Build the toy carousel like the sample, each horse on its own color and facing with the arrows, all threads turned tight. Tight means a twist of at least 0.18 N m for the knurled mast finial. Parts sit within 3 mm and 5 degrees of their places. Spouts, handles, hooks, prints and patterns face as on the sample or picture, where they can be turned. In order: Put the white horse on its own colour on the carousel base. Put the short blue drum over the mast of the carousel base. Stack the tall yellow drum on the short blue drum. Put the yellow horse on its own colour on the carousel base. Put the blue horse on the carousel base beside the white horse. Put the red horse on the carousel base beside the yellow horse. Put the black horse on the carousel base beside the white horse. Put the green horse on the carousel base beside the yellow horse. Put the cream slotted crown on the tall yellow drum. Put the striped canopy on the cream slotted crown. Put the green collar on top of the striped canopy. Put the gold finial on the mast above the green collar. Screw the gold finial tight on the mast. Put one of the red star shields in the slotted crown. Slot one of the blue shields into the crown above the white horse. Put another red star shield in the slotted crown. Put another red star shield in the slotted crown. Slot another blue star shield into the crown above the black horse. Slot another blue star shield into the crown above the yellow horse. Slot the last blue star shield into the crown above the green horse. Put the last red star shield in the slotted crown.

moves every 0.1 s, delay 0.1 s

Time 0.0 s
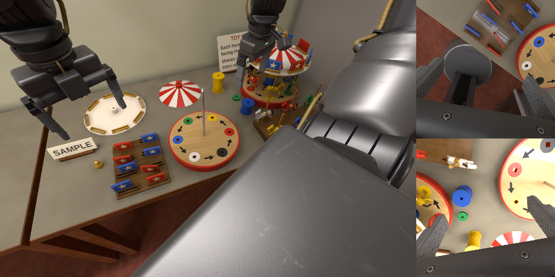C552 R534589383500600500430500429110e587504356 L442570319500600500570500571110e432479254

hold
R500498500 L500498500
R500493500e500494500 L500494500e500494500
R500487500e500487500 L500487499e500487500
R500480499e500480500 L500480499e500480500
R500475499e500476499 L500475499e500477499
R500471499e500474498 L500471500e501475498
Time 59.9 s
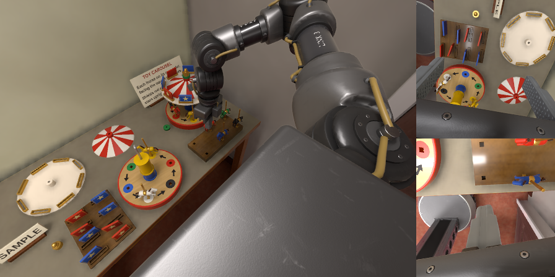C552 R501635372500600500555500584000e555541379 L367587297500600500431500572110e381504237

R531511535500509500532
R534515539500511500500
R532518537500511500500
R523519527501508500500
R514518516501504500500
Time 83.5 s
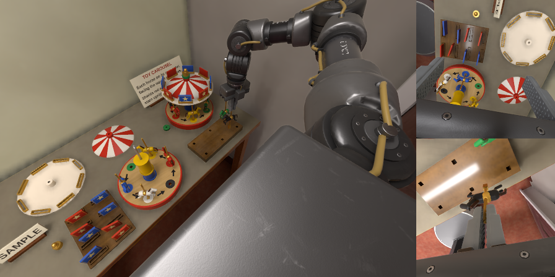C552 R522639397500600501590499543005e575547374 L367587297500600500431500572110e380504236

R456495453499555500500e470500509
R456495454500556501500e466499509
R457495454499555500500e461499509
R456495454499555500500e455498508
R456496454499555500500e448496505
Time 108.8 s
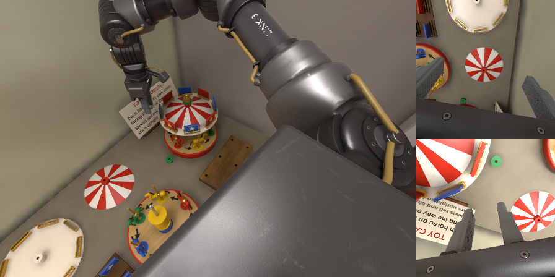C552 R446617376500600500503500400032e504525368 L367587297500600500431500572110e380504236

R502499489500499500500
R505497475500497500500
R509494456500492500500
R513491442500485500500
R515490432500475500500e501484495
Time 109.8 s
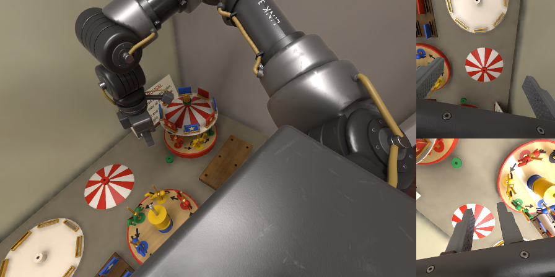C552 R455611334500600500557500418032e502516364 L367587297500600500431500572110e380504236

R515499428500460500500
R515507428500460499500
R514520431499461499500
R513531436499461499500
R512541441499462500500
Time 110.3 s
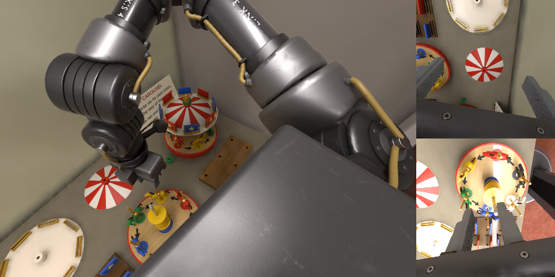C552 R463613300500600500595500470032e482514350 L367587297500600500431500572110e380504237

R511546446500464500500e445543449
R511549451500470500500e453548450
R510549457500478500500e462549453
R507542469499488500500
R504532482500495500500
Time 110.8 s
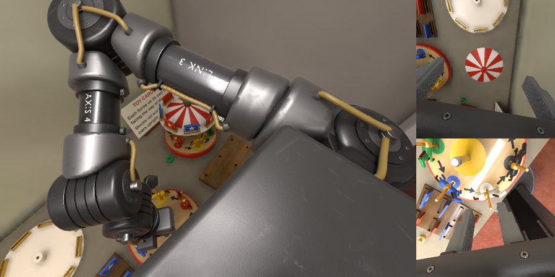C552 R468632277500600500598500521032e458534326 L367586297500600500431500572110e380503237

R502519493500498500500
hold
hold
hold
hold
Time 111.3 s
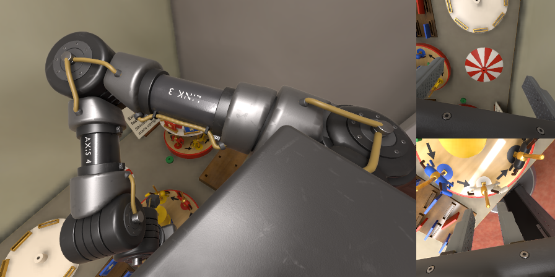C552 R469644270500600500596500530032e454544320 L367587297500600500431500572110e380504236

R499510500500501501500e501517504
R499519500e502533508
R500524500
R500520500
R500515500500500500500
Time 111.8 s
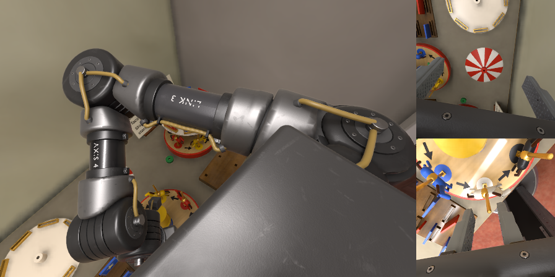C552 R469649270500600500596500529032e455553322 L367587297500600500431500572110e380504236

R500509499
hold
hold
R500500500
hold
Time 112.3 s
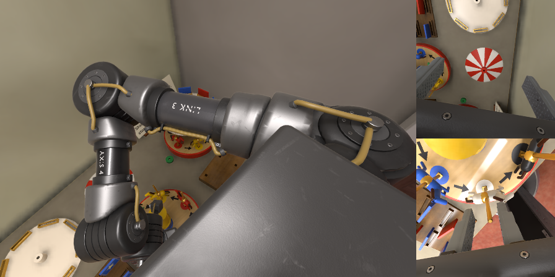C552 R469654270500600500596500529032e455557322 L367587297500600500431500572110e380504237

hold
R500500500500500500468
hold
hold
hold
hold
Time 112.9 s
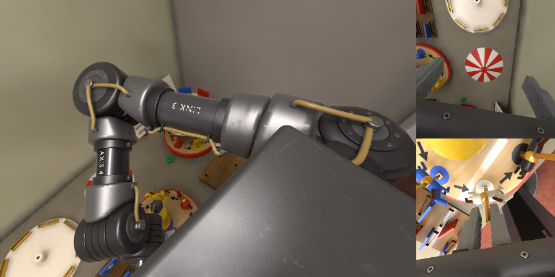C552 R469654270500600500596500529007e455557322 L367587297500600500431500572110e380504236

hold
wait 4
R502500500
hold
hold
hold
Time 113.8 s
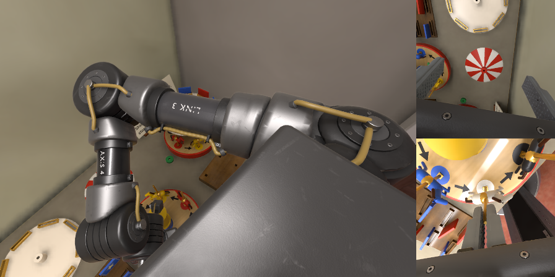C552 R469654270499600500596501529005e455558322 L367587297500600500431500572110e380504236

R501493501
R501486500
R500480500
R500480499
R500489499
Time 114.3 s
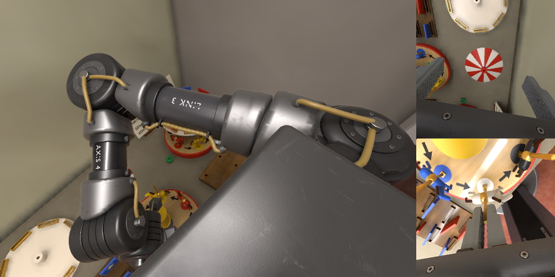C552 R469650270499600500596501529006e455554322 L367587297500600500431500572110e380504236

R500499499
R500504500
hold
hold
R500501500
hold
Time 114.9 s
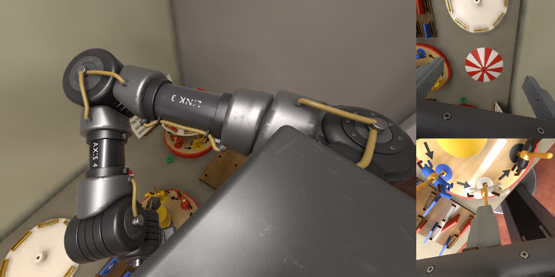C552 R469647269500600500596500529000e455552322 L367587297500600500431500572110e380504236

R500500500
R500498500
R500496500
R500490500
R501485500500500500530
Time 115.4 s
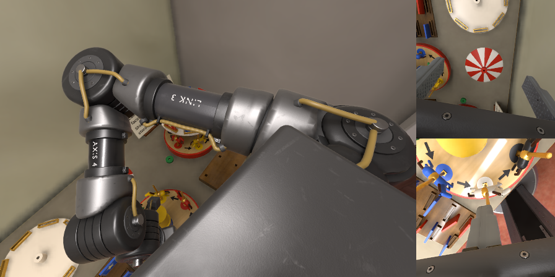C552 R469647269500600500596500529000e455551322 L367587297500600500431500572110e380504236

R501483500
R500485500
R500491500
R500496500
hold
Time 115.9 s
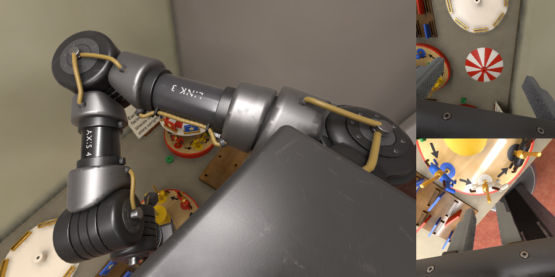C552 R469640269500600500596500529030e455545322 L367587297500600500431500572110e380504237

hold
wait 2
R500511500
R500522500
R500529500
R500529501
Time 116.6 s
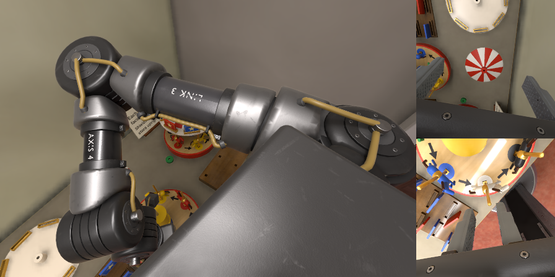C552 R469642270500600500596500529030e455548322 L367587297500600500431500572110e380504237

R500523501
R500516500
hold
hold
R501500500
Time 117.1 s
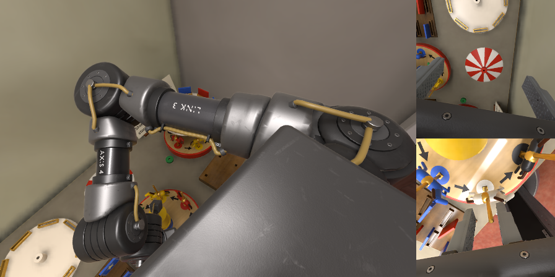C552 R469654270500600500596500529030e456558323 L367587297500600500431500572110e380504236

R501500500500500500470
hold
R500500500
hold
hold
hold
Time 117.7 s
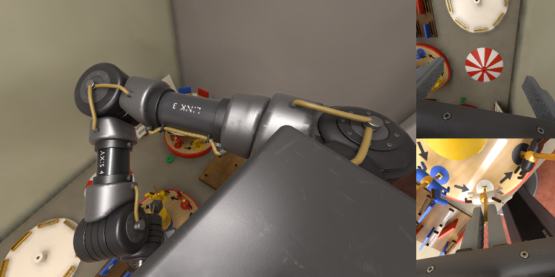C552 R469654270500600500596500529006e456558323 L367587297500600500431500572110e380504236

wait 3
R501501500
R501502500
hold
hold
R501501500
R501500500500500500527
hold
hold
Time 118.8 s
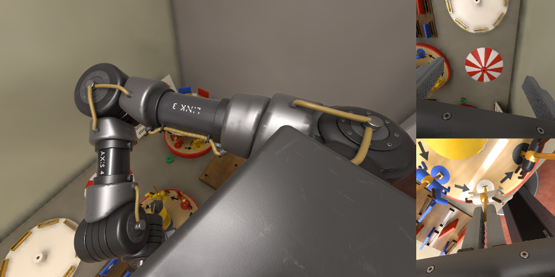C552 R469654270499600500596501529005e456558322 L367587297500600500431500572110e380504236

R500500500500500499500
hold
hold
R500498500
R500490500
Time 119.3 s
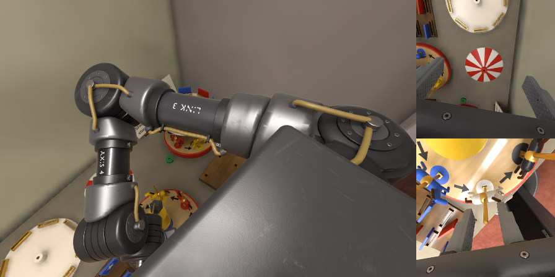C552 R469654270500600500596500529032e456558323 L367587297500600500431500572110e380504236

R500481500
R500475500
R501476500
R500484500
R500494500
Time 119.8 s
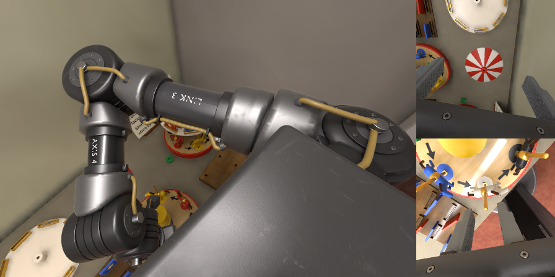C552 R469644270500600500596500529032e455550323 L367587297500600500431500572110e380504237

hold
hold
hold
R503497510 L499511496
R507494522 L498525491500500500487
R511490538e520487537 L496544485
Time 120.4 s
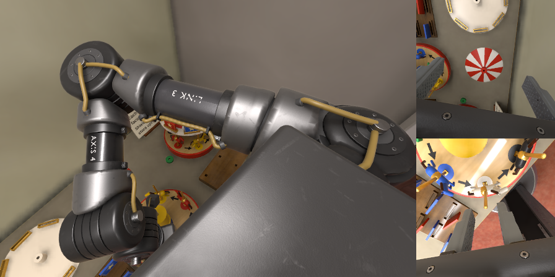C552 R469644271500600500596500529032e456549324 L367588297500600500431500572110e380504236

R514488549e530483550 L494556481500501500468
R515486558e542481560 L493564478
R515485563e553481563 L493568477500501500473
R512484564 L494569476500501500500e477550487
R508484565 L494569476500502500483
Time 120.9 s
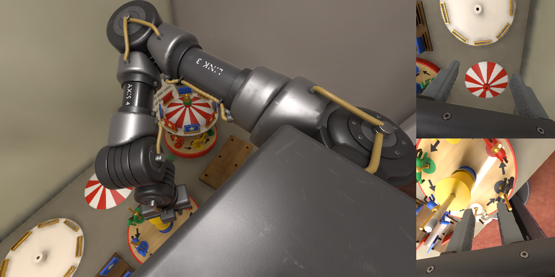C552 R475638294500600500596500529032e472541348 L365614287500600500432500573064e370519231

R502484565 L493568475
R496484565 L493568476501502500500
R492483565 L493568476e490550487
R488484564 L493569476500502500500
R486484564e541487512 L493567477
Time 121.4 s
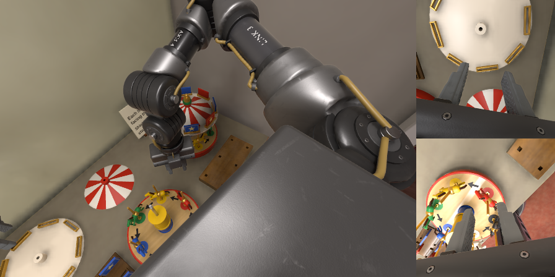C552 R475630326500600499596500528032e505533371 L361648276500600500434500575047e362543225

R485484564e533487508 L494563480
R486483564e524489504 L496551487
R487484563e517491502 L498537492501501501500e502532495
R487484561 L499520497
R488486556
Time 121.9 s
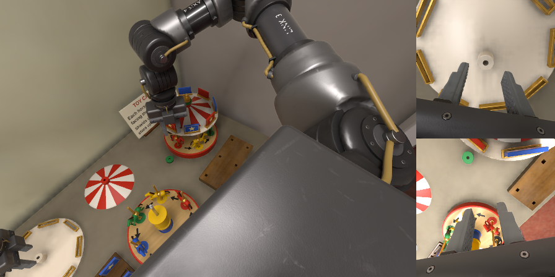C552 R469622357500600499596500529032e521527375 L359675268500600500435500576047e362563223

R490488544 L500500500
R493492532
R496495517
hold
hold
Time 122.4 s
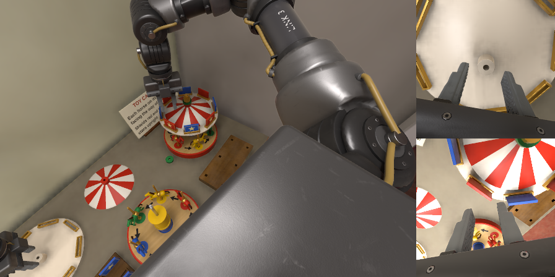C552 R464617377500600499596500529032e521525374 L359677267500600500435500576047e362565222

hold
hold
hold
hold
R499501500
hold
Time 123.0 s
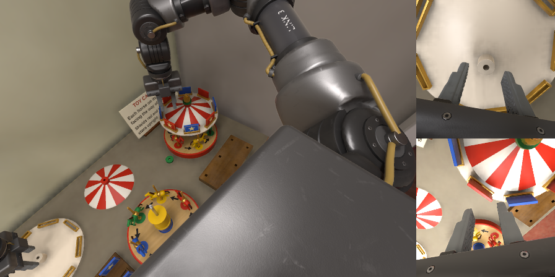C552 R464617377500600500596500529032e521525374 L359677267500600500435500576047e362565222

hold
hold
L500507500
L500514501
L500517500
L500514501
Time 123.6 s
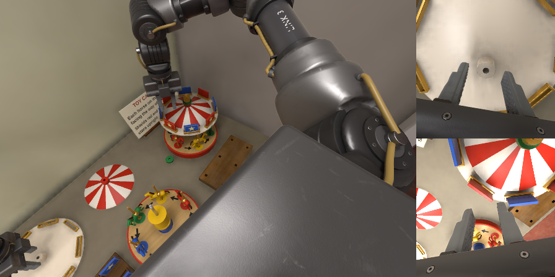C552 R464617377500600500596500529032e521526375 L359681267500600500435500576047e363567223

L500512500
L501511500
L500509499500499500500
L500507500
hold
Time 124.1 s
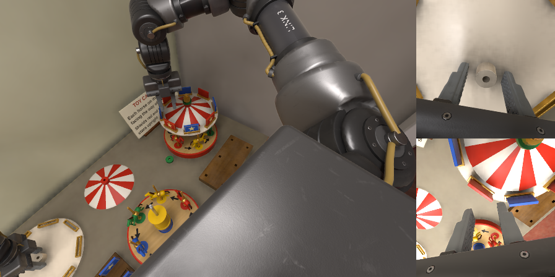C552 R464617377500600500596500529032e521526374 L359686267500600500435500576047e364572224

hold
hold
L500500500500500500470
hold
hold
hold
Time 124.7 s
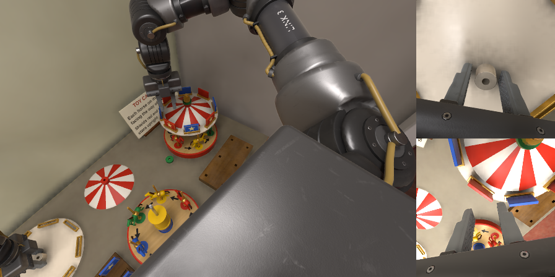C552 R464617377500600500596500529032e521526374 L359687267500600500435500576031e364573225

hold
hold
L501498500
L503488501
L506475502
R501499499 L517460505500501500500e492479491
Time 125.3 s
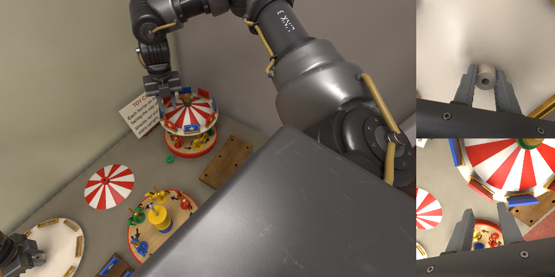C552 R464617377500600500596500529032e521526374 L360685267500600500435500576025e364572224

L530452507499502500500e493476493
L542447510499503500500
L548448511499504500500
L551449513499505501500
L552451513499505501500
